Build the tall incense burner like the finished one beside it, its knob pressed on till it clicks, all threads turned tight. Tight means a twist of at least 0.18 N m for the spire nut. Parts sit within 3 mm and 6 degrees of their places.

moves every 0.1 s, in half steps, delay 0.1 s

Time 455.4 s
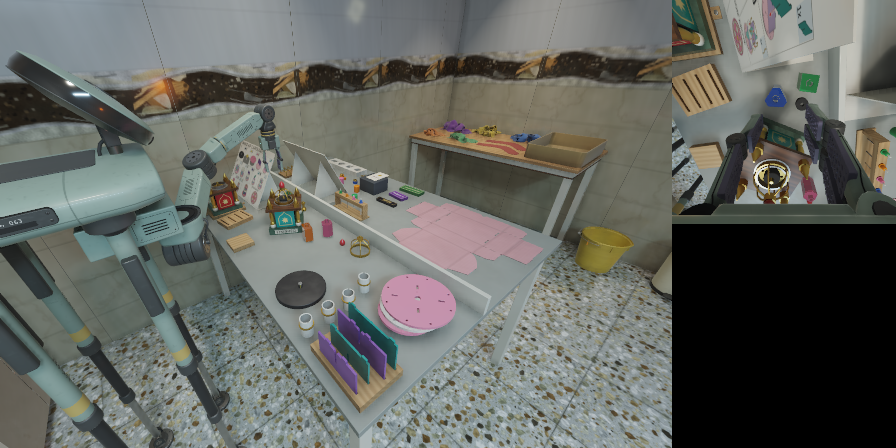C531 R423611572500600502586499550050e368584507

R559562496498486500500
R531590500498492500500
R508606500
R500612500
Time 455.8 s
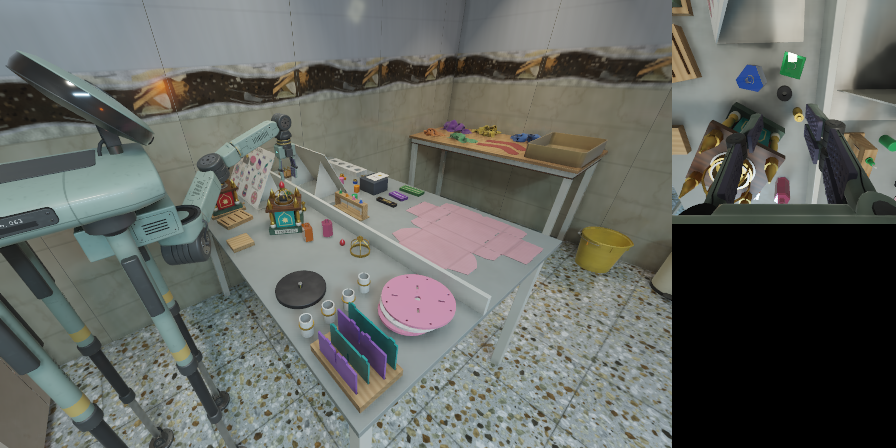C531 R437624570499600500580500560050e376590510

R498612500
R500604500
R500578500
R500552500
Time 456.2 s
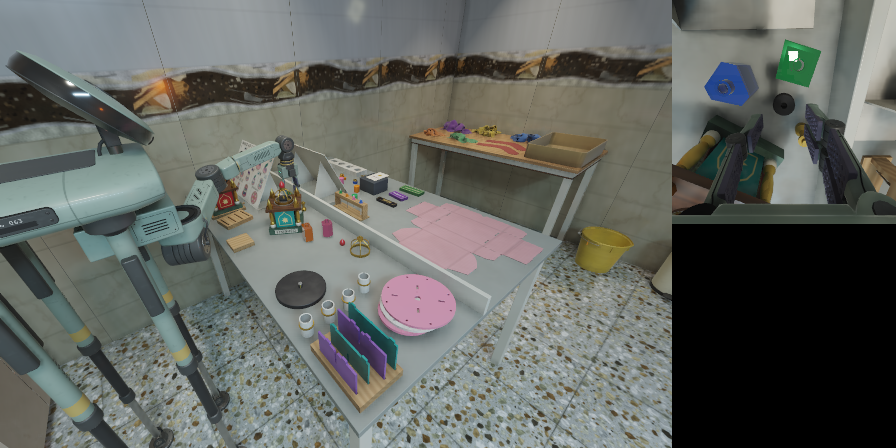C531 R437647570500600500580500560050e369602512

R498522500
hold
hold
hold
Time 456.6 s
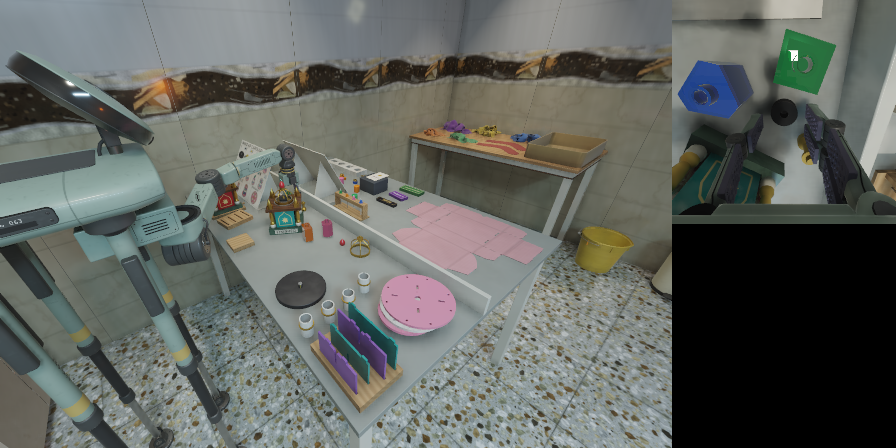C531 R437654570500600500580500560050e368605513

R502522500
R501542502
R500538502
R500520500500500500481
